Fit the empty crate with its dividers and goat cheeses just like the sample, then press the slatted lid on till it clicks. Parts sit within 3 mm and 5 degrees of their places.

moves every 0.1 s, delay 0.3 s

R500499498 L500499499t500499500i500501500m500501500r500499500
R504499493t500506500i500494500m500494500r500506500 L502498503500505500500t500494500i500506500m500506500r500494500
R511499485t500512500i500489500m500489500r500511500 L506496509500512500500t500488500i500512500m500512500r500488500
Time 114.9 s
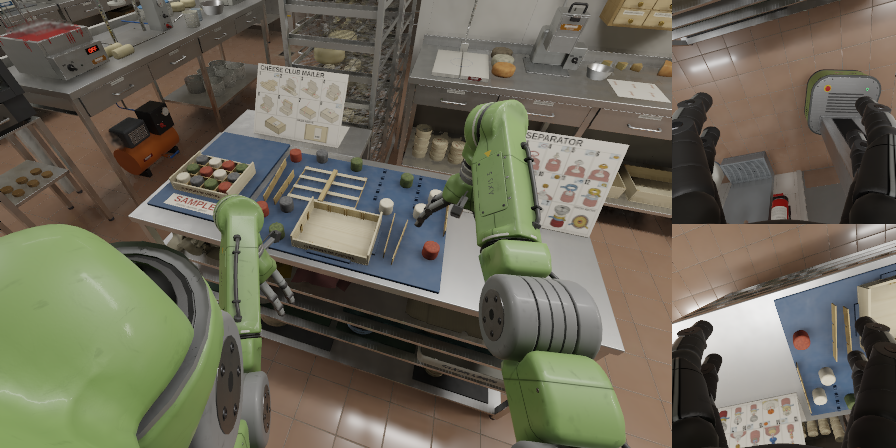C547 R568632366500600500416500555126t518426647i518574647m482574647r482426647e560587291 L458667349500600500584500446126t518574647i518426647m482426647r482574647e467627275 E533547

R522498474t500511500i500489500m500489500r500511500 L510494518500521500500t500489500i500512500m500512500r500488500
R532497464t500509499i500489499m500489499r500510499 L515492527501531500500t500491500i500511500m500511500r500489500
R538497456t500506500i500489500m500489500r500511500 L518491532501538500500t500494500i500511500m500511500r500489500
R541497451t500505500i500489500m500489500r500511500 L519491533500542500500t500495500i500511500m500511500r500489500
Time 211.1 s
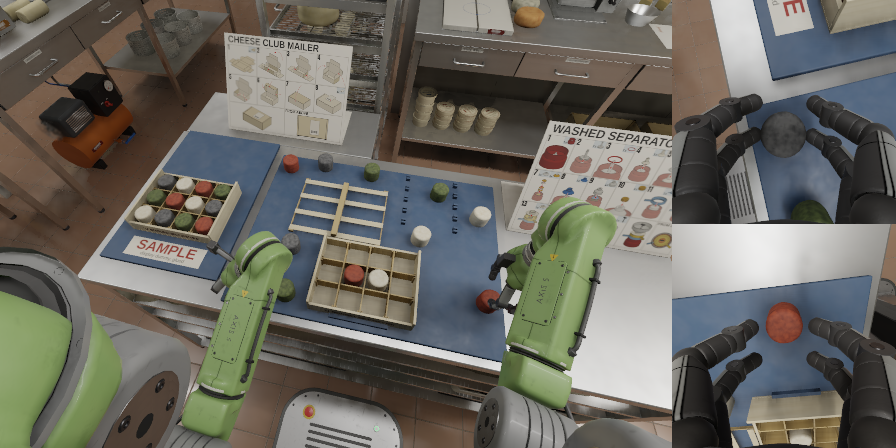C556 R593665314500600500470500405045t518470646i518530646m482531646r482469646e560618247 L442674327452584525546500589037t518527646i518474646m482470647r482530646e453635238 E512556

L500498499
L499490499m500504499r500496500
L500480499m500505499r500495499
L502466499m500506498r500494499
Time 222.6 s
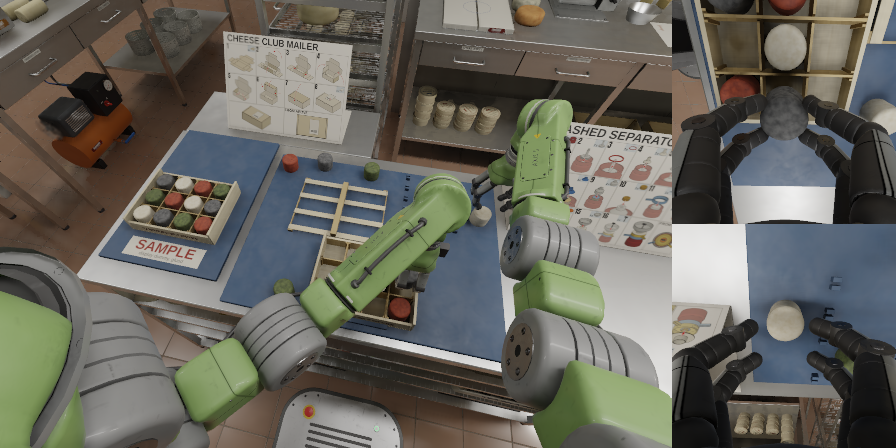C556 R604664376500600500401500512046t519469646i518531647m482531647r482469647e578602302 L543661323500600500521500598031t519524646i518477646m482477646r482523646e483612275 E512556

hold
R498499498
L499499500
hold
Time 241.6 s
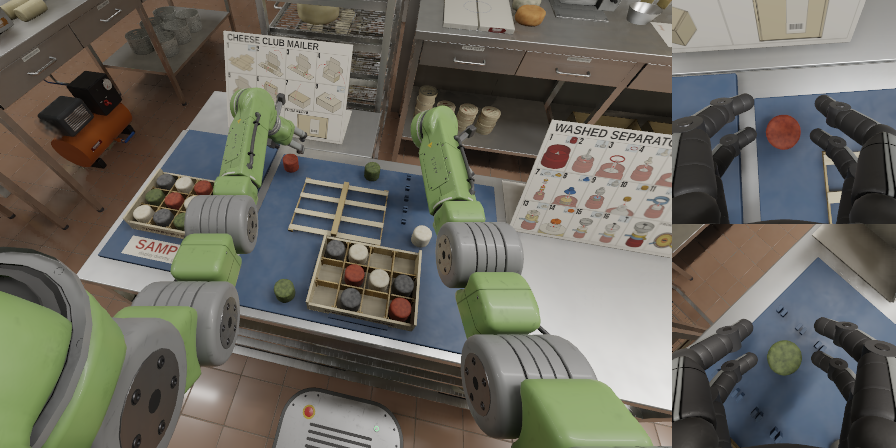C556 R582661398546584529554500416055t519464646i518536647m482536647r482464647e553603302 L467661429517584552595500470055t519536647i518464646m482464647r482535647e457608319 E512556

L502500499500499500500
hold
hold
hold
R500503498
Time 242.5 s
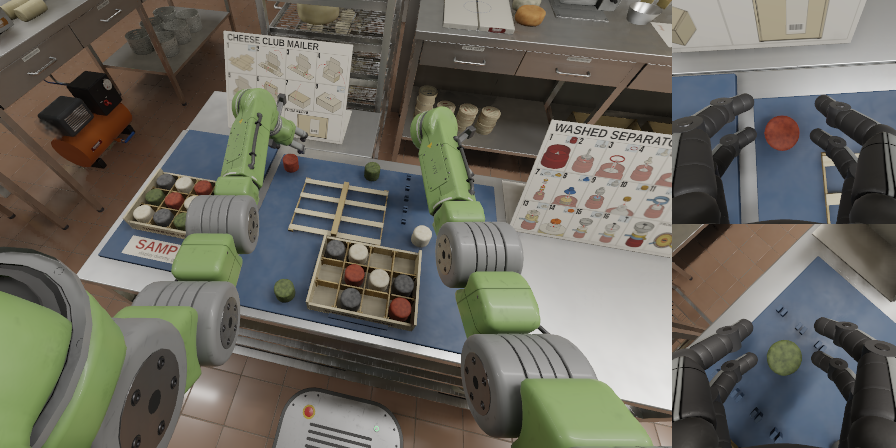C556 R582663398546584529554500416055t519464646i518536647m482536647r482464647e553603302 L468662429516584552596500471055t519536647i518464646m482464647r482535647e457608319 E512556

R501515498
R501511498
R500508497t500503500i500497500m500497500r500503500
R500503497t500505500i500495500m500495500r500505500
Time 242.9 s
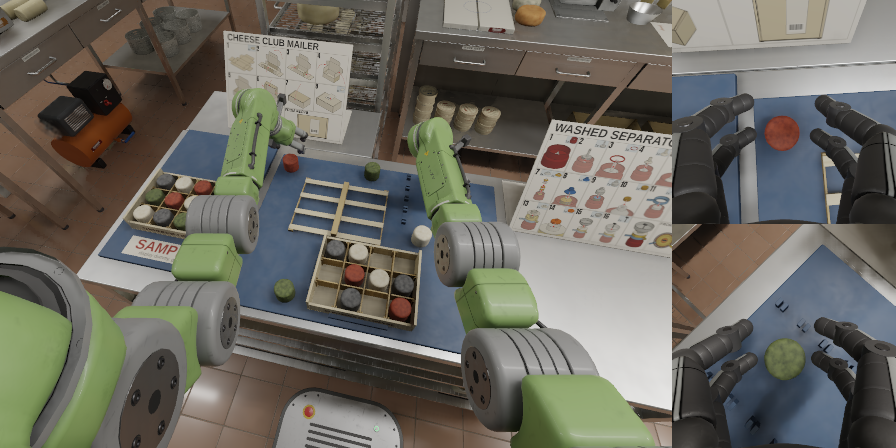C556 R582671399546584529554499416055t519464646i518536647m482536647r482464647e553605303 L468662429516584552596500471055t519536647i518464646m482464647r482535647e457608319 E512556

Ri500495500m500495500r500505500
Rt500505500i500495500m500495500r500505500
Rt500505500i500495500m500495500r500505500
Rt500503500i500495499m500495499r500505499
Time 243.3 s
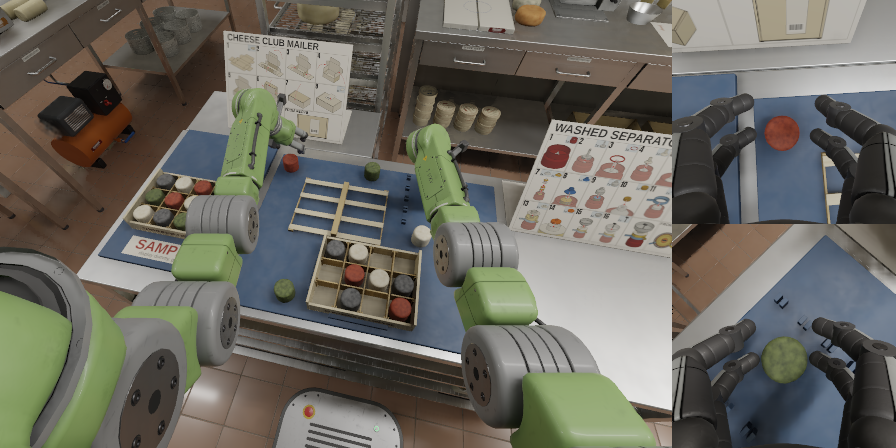C556 R582673398546584529554500416048t519468646i518532647m482532647r482468647e553605303 L468662429516584552596500471055t519536647i518464646m482464647r482535647e457608319 E512556

Rt500503499i500494498m500493498r500507498
hold
R501497498
R500487498i500499500
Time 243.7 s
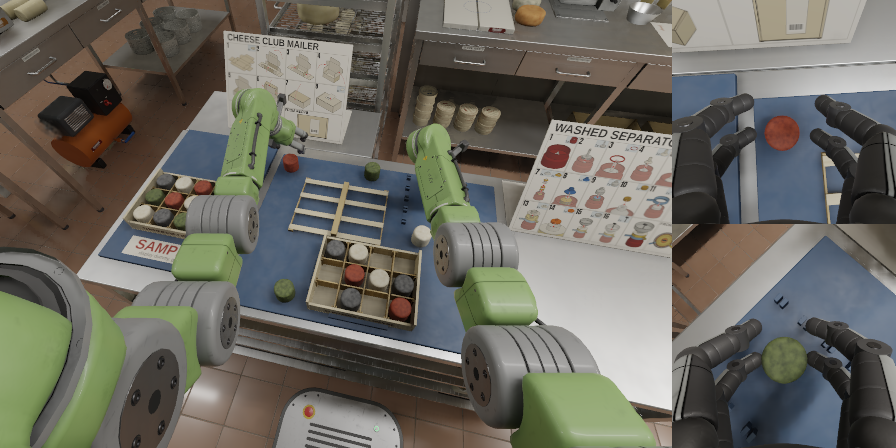C556 R582673398546584529554500416036t519474646i518525645m482529647r482470647e553605303 L468662429516584552596500471055t519536647i518464646m482464647r482535647e457608319 E512556

R499476497
R495464494
R487458488500498500500e495501487
R472468476500490500500e491522471
R458484465500480500500e489536457
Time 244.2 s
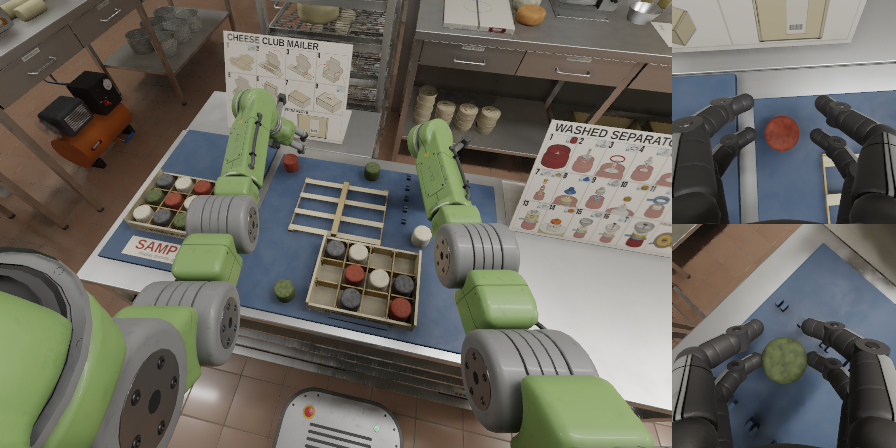C556 R582666398546584530554500416033t519474646i518524645m482529646r482470646e553605301 L468662429516584552596500471055t519536647i518464646m482464647r482535647e457608318 E512556

R451494458500472500500
R449496457500468500500
R449499457499466500500
R449500458499464500500
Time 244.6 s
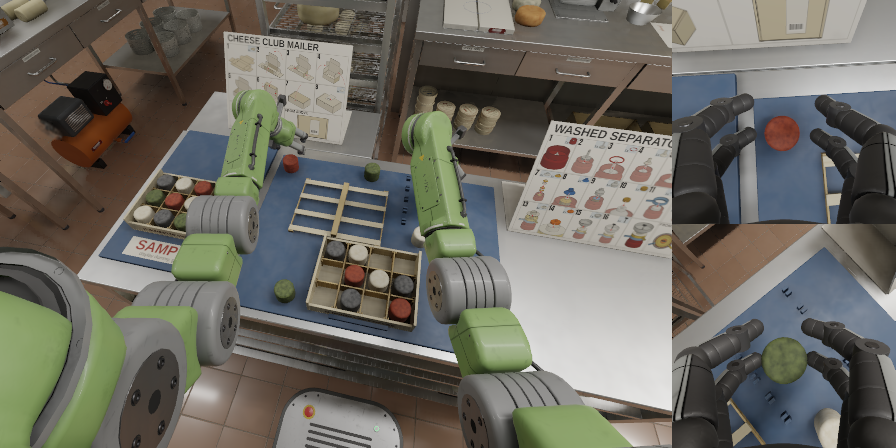C556 R568656387539583539571500429033t519474646i518524645m482529646r482470646e549618283 L468663429516584552596500471055t519536647i518464646m482464647r482535647e457608319 E512556

R449501459499464500500
R449501459499465500500
R449501459499464501500
R448502459499464501500
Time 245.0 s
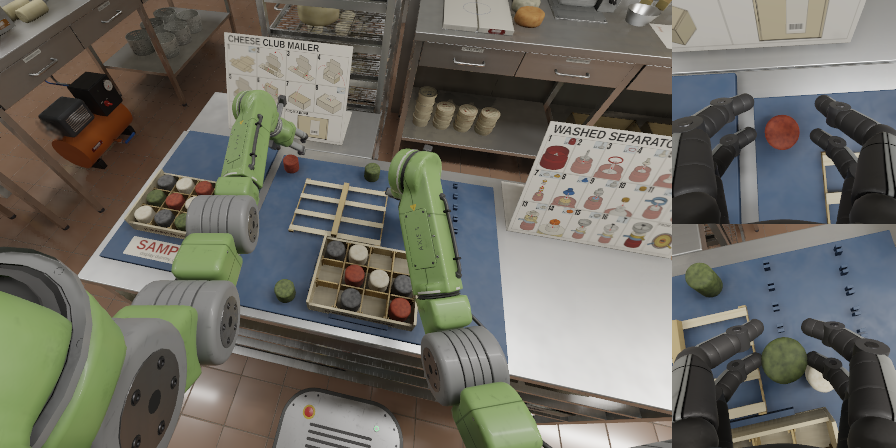C556 R545655370515583553596500473033t519474646i518524645m482529646r482470646e548627262 L468663429516584552596500470055t519536647i518464646m482464647r482535647e457608319 E512556

R448503459500464501500
R449505460500464501500
R452505462499466501500
R455505465499469501500
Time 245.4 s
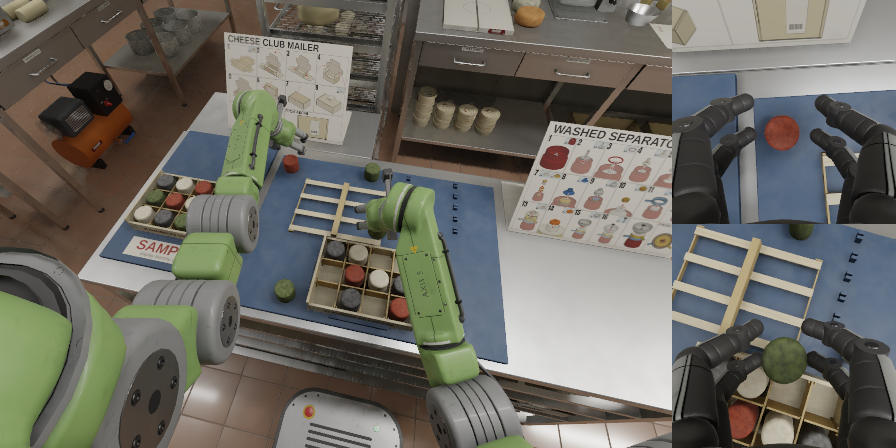C556 R522656353487584553597499524033t519474646i518524645m482529646r482470646e549630248 L468663429516584552596500471055t519536647i518464646m482464647r482535647e457608319 E512556

R465505472499475501500 L500499499
R476504481500483500500
R487502489500491500500
hold
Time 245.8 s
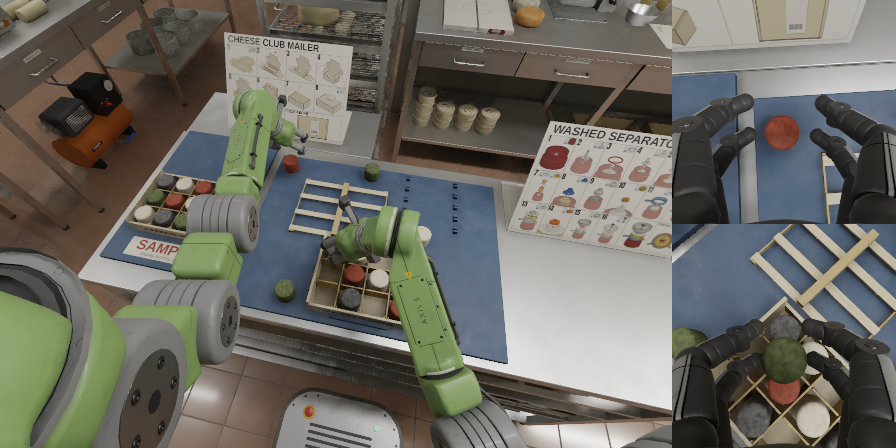C556 R502658338464584541575500566033t519474646i518524645m482529646r482470646e550630243 L468663430516584552596500471055t519536647i518464646m482464647r482535647e457608320 E512556

R500500498499499501500
hold
hold
R500504499
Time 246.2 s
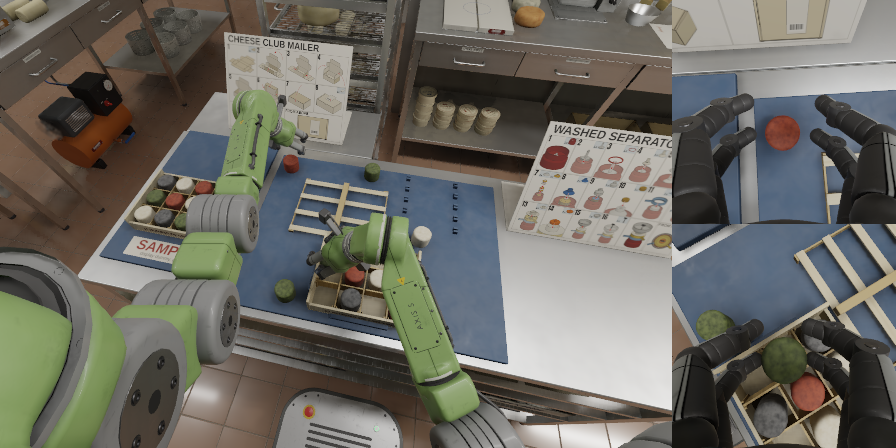C556 R497659334460584537567500574033t519474646i518524645m482529646r482470646e550630243 L468663430516584552596500471055t519536647i518464646m482464647r482535647e457608320 E512556

R500509499t500499500r500506499
R501515499
R501518499501500500500e501512499 Le500498501
R501519499
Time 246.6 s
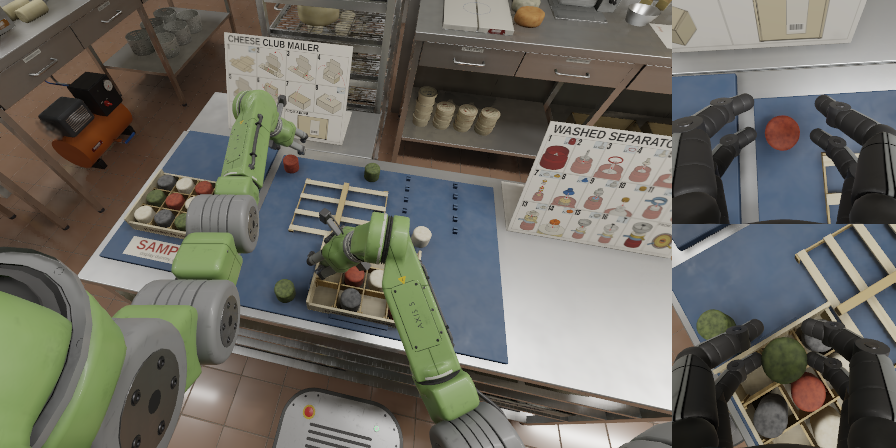C556 R497661334459584536567501574033t519474646i518524645m482529646r482470646e550631243 L468663430516584552596500471055t519536647i518464646m482464647r482535647e457608320 E512556

R500517499t500501500
R501512499
R501508498
R501504499t500498500i500503500m500497499r500504499
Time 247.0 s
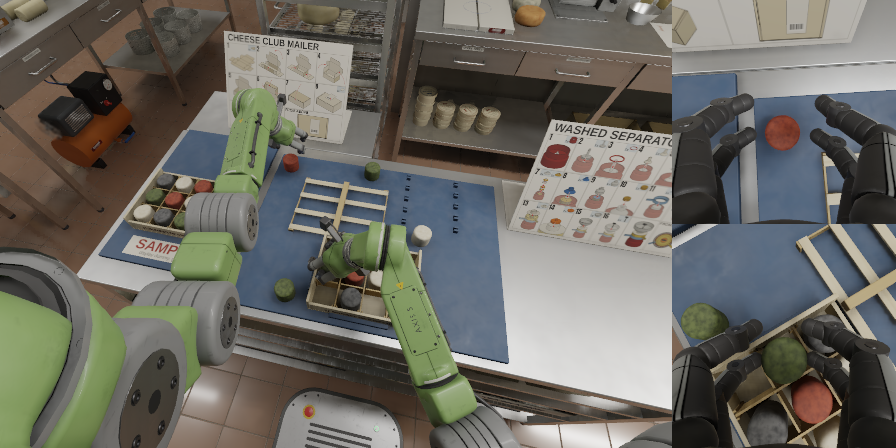C556 R497666334459584536567500574034t519473646i518524645m482529646r482470646e550633242 L468662430516584552596500471055t519536647i518464646m482464647r482535647e457607320 E512556

R500501499t500494501i500508501m500502500r500499500
Rt500491501i500510501m500505500r500495500
Ri500509501m500505500r500495500
Ri500505501
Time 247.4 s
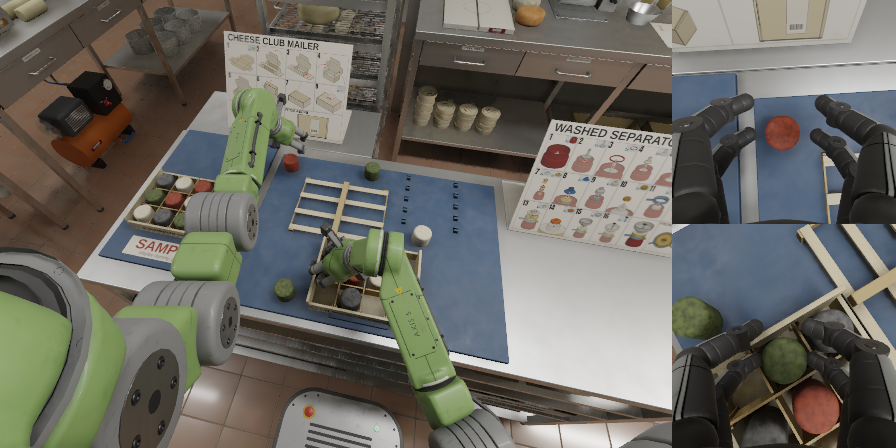C556 R497671335459584536567500574036t519473646i518525645m482530646r482470646e550636242 L468662430516584552596500471055t519536647i518464646m482464647r482535647e457607320 E512556

hold
hold
R501498499t500503500i500497500m500497500r500503500
R501490499i500496500r500504500
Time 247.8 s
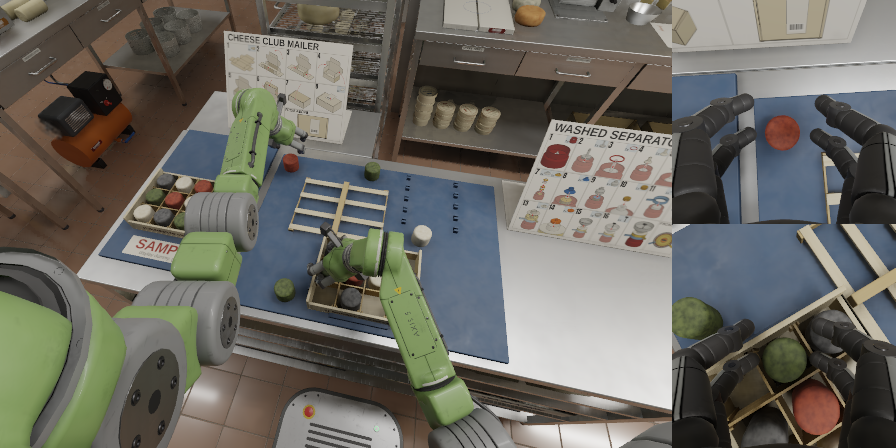C556 R497671335459584537567500574053t519465646i518535647m482535646r482466646e550636242 L468662430516584552596500471055t519536647i518464646m482464647r482535647e457607320 E512556

R504482499500501500500t500505499i500492499m500493499r500507499
R517480502499507499500t499500500i500499500m500500501r500501500
R531483506497515497500t500504499i500495499m500495499r500505499
R540488508494526496500t500500501i500502501m500501501r500499501
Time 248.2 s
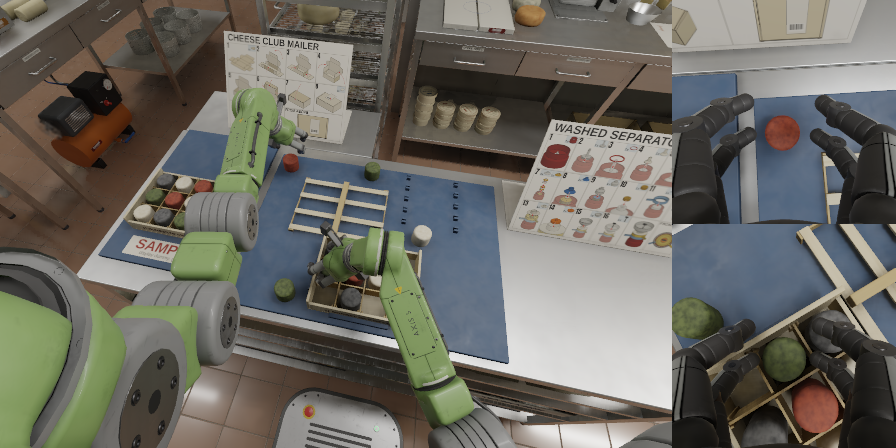C556 R497668335459584537567500574049t519468647i518532647m482533646r482468646e550635242 L468662430516584552596500471055t519536647i518464646m482464647r482535647e457607320 E512556

R543493508492535495500i500501500
R543495509491540495500
R543496509490541496500i500501500r500499500
R543498510490541498500
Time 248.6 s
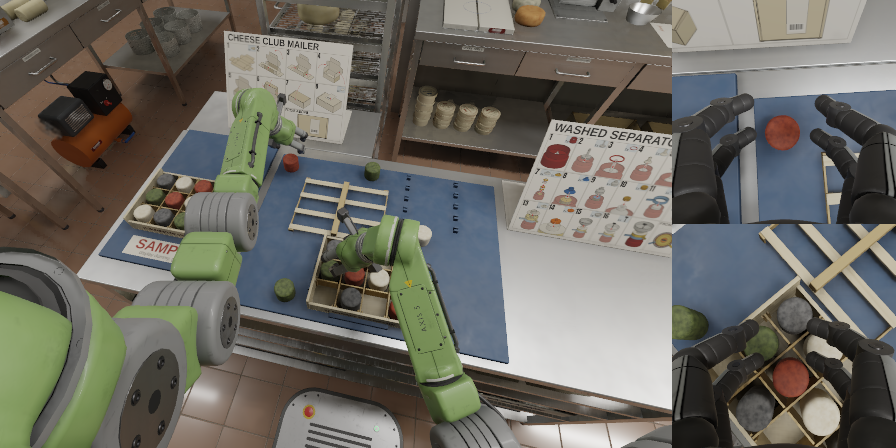C556 R511662338474588541585501552043t519470646i518529647m482530646r482471646e550633244 L468662430516584552596500471055t519536647i518464646m482464647r482535647e457607320 E512556

R544499510490541499500
R545499510490540501500
R545499510490540502500
R545500510490540504500
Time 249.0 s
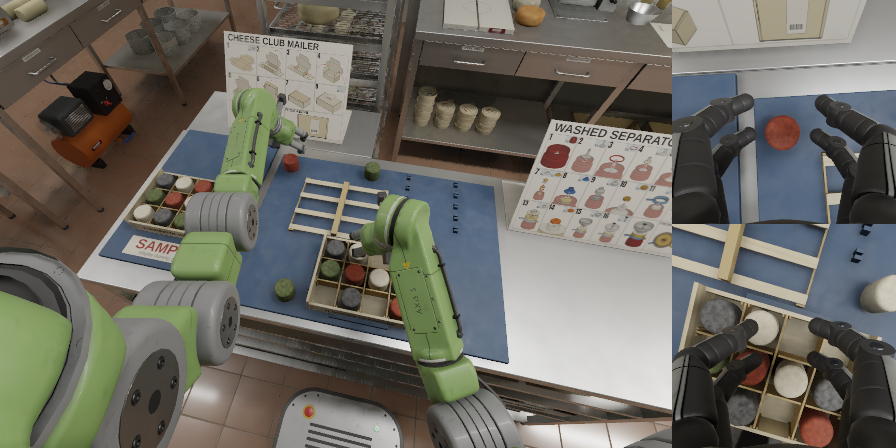C556 R530661342501594535600501495046t519469647i518531647m482531647r482469647e549630252 L468662430516584552596500471055t519536647i518464646m482464647r482535647e457607320 E512556

R545501510491540505500
R545502509493540506500
R545502509494539507500
R542503508496536507500
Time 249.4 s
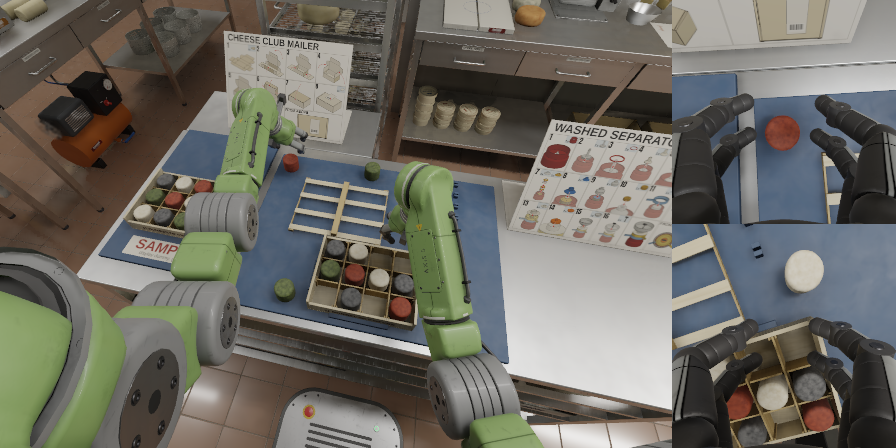C556 R550661346511598515579501439046t519469647i518531647m482531647r482469647e551624265 L468662430516584552596500471055t519536647i518464646m482464647r482535647e457607319 E512556

R537503507497532507500
R528503504498524506500
R519502502499516504500
R509501501500508501500
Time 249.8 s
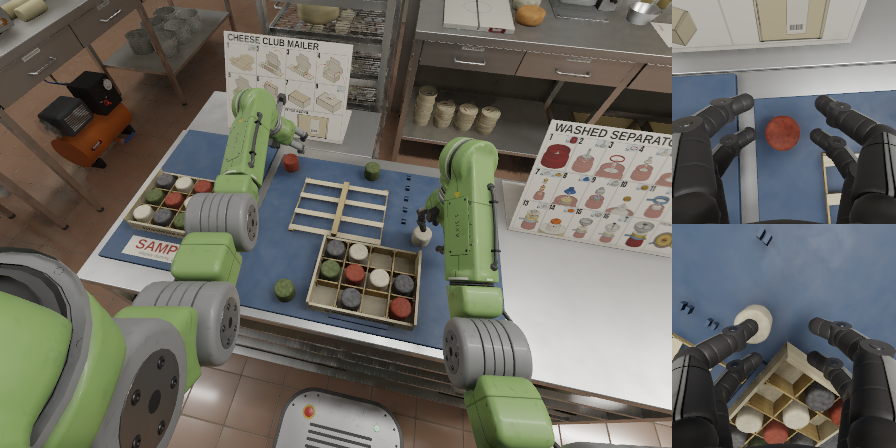C556 R568663350505600502534500406046t519469647i518531647m482531647r482469647e559621275 L468662429516584552596500471055t519536647i518464646m482464647r482535647e457607319 E512556

hold
hold
hold
hold
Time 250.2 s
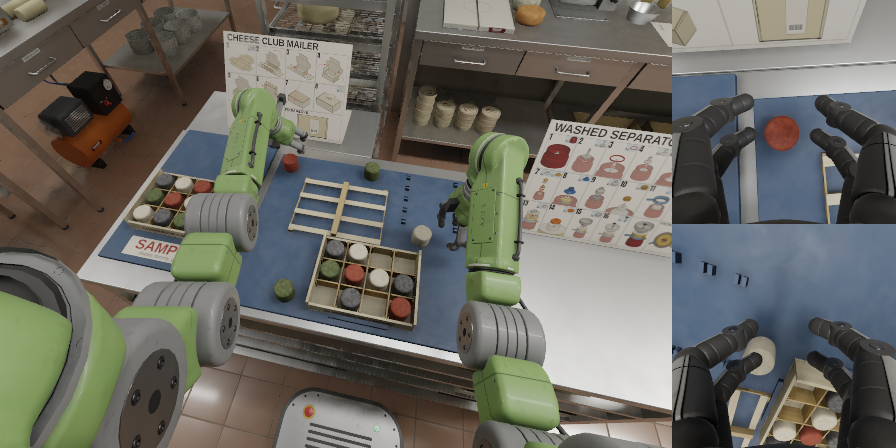C556 R575664351500600500514500401046t519469647i518531647m482531647r482469647e561621277 L468662429516584552596500471055t519536647i518464646m482464647r482535647e457607319 E512556

hold
L500505499
L500512499
L500518498
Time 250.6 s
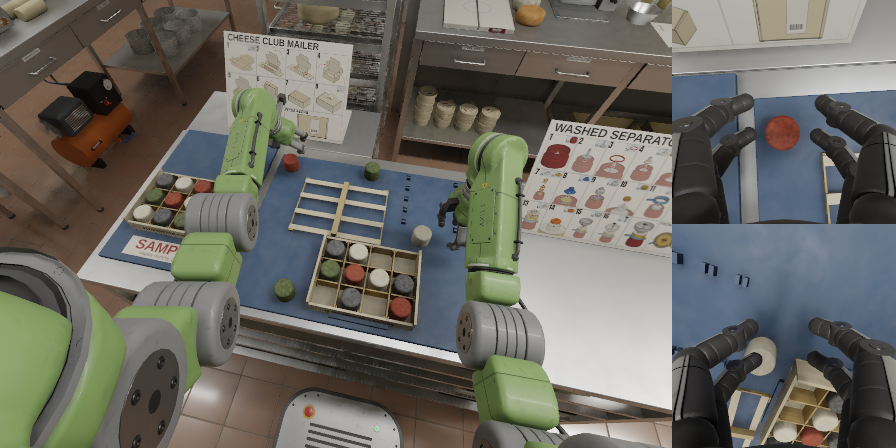C556 R575664351500600500514500401046t519469647i518531647m482531647r482469647e561621277 L468662429516584552596500471055t519536647i518464646m482464647r482535647e457607319 E512556

L500521498
L500518498
L500512498t500497500i500503500m500503500r500497500
L500505498t500494500i500505500m500505500r500495500
